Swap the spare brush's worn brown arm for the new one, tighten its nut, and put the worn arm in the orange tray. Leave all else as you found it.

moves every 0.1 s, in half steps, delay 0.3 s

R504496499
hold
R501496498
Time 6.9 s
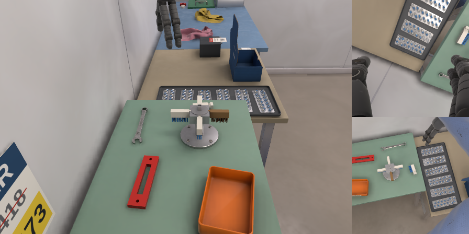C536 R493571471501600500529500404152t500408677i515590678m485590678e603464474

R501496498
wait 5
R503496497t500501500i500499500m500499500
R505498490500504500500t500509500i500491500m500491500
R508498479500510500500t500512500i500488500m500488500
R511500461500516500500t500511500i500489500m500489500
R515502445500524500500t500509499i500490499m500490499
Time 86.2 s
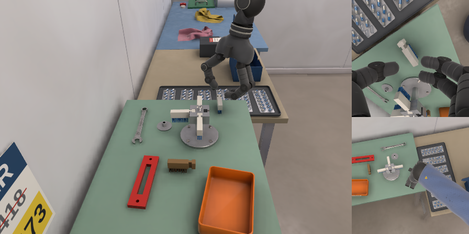C536 R536602421479597493576512436036t500468658i515527660m485526660e645464458

R499502498509460487500t500503500
R501500498504476493500
R501500498501490498500
hold
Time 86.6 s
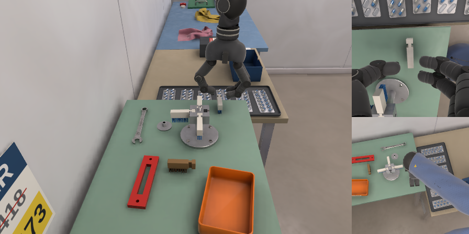C536 R535603420498600498599502487034t500468660i515525660m485525660e629462454

R502498499t500501500
R504496499500500500500
hold
hold
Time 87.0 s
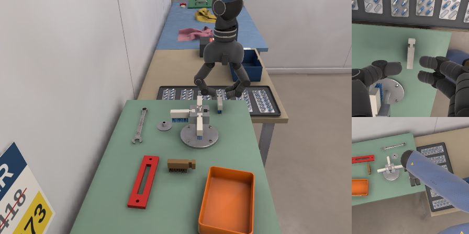C536 R535604420500600500600500494029t500474658i515525660m485525660e625460451

R502502499
R502510499
R504520499
R504528499
R504530499
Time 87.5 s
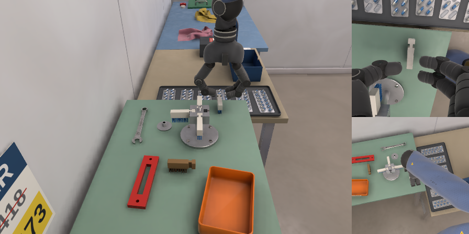C536 R535605420500600500600500494028t500474659i515525660m485525660e625460451

R502528499
R503526497
R501522498502502501500
R502514499
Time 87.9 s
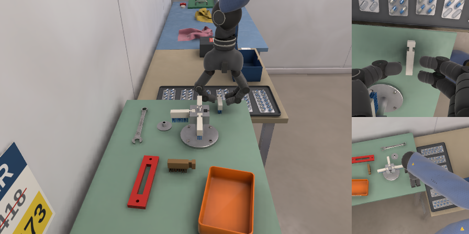C536 R535611420500600499600500494028t500474659i515525660m485525660e622463453

R502508499
hold
hold
hold
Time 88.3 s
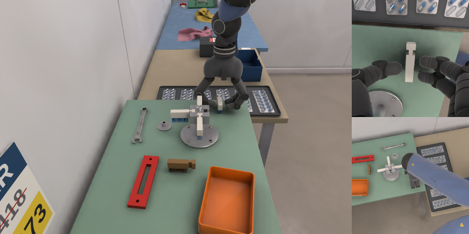C536 R535615420500600500600500493028t500474659i515525660m485525660e619466455

Rt500505500i500495500m500495500
R503498497500498500500
Ri500495500m500495500
R502498499500500500500t500503500i500495500m500495500
R502496499i500495500m500495500
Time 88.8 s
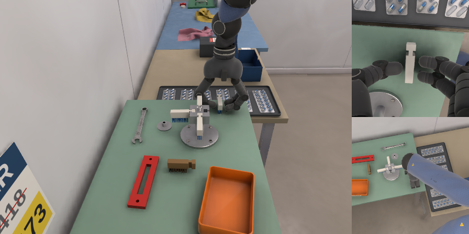C536 R535616420500600500600500493024t500476659i515523660m485523660e619467455

Rt500503500i500495500m500495500
Rt500504500i500495500m500495500
Rt500504500i500495500m500495500
Rt500501499i500498499m500498499
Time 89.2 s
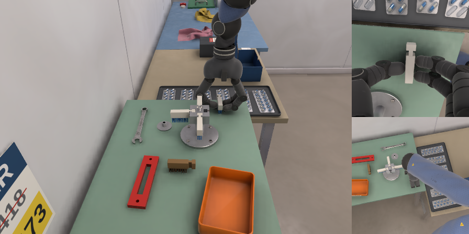C536 R535616420500600500600500494014t500480659i515517660m485517660e619467455

Rt500506495i500494496m500494496
Rt500512492i500490494m500490494
Rt500514491i500489493m500489493
R502490499t500514493i500488494m500488494
R501480498500498500500
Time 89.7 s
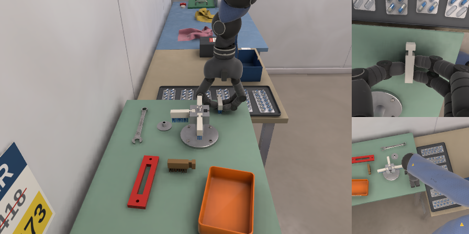C536 R535616420500600500600500494010t500481659i515514660m485514660e619467455

R502458491500492500500
R500436485500484500500e520464475
R500408479500472500500e531462476
R498390473500464500500e537478491
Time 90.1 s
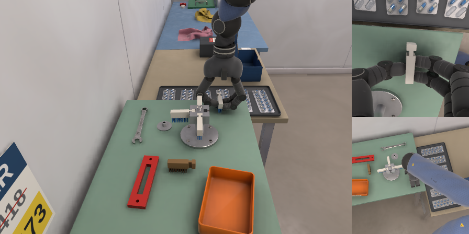C536 R535614420500600500600500494008t500483657i515513660m485513659e620466455

R497376470500458500500e540496507
R497372470502454499500e529508514
R499376467501452498500e520498503
R497382463501450498500e513476480
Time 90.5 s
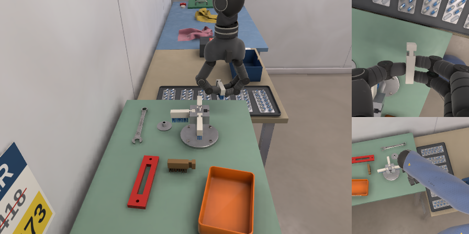C536 R534598416500600501599500512008t500483657i515513660m485513660e627458450

R496410457501444498500e495486485
R496442451501436498500e483490486
R494494450501430498500e469494486
R494538450501426498500e457498488
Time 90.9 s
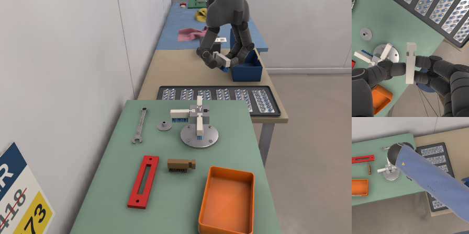C536 R534572410500600502589500545008t500483657i515513660m485513660e633456450

R495578447501426498500
R496598451501430498500
R498600457500438500500
R498586465500450500500
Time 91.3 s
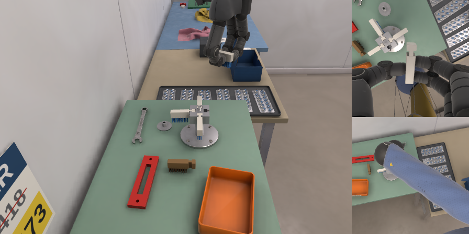C536 R532569400500600503556497583008t500483657i515513660m485513660e628453446

R501564477500468500500
R502542485500482500500
R503522491498492501500
R503508497
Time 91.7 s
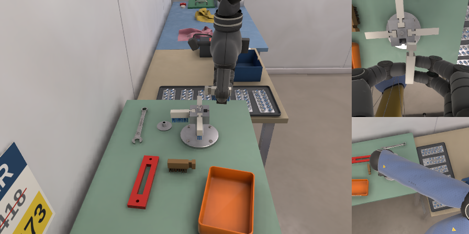C536 R531589391501600505515495599008t500483657i515513660m485513660e614457444

hold
R502498499
hold
hold
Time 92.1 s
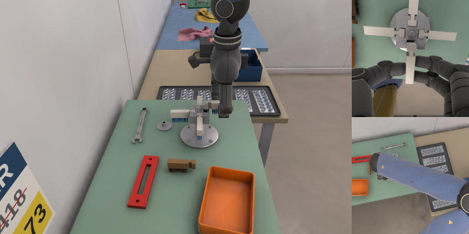C536 R531596390501600504506496600008t500483657i515513660m485513660e610459445

R501498498
R501500498502502501500
R501504498
R501506498502502499500
R499506498502502499500
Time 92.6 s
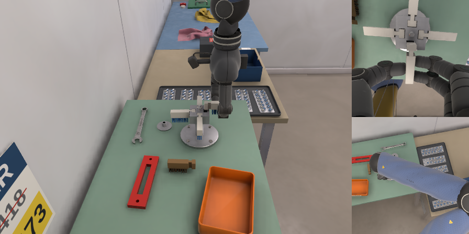C536 R531596389501600504506496600008t500483657i515513660m485513660e609460445

R499506498
R501504498
R504502499
hold
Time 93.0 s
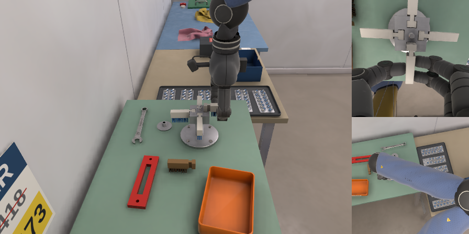C536 R530598389501600506508494600008t500483657i515513660m485513660e607460444

Rt500512494i500487493
hold
hold
R501500498
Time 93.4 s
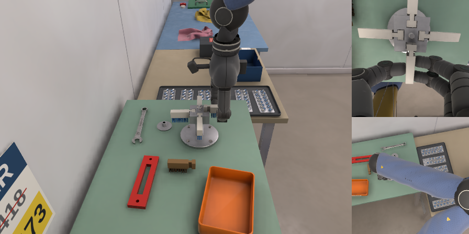C536 R530599390501600506508494600008t500483657i515513660m485513660e607460444

R501506498
R504512499
R504514499
R502512499
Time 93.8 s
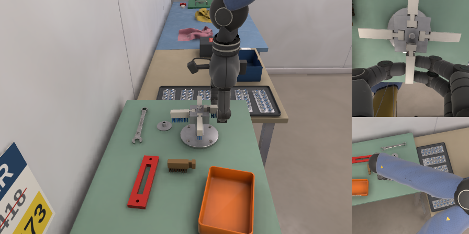C536 R530599389501600506508494600008t500483658i515513660m485513660e606460444

R501508498
hold
hold
hold
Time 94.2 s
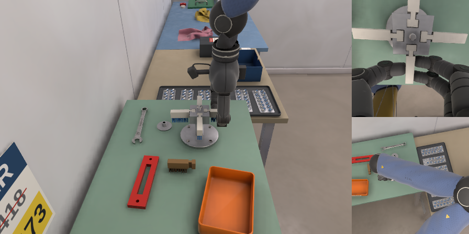C536 R530603389501600506508494600008t500483658i515513660m485513660e604462444

R502498499t500509496i500490495m500490495
Rt500503499i500497499m500497499
Rt500499500i500501500m500501500
Rt500498500i500502500m500502500
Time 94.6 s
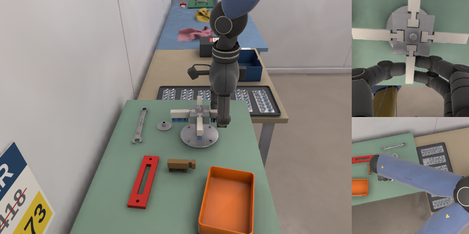C536 R530603389501600506508494600008t500483658i515513660m485513660e604462444

Rt500497500i500503500m500503500
Rt500496499i500504499m500504499
R504488499t500494500i500508500m500507499
R504478499t500496500i500506500
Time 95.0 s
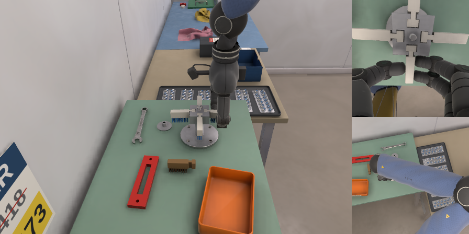C536 R530603389501600506508494600012t500480658i515515660m485515661e604462444

R501458498t500499501m500504500
R496440499500502500500
R480428504500506500500
R462434511498510501500e504504505
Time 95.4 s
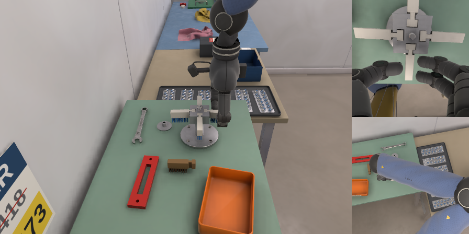C536 R530601389501600506508494600024t500475658i515522660m485522660e605461444

R432450522498514501500e475528516
R407472532496520501500
R390488537496524501500
R385496536497526503500
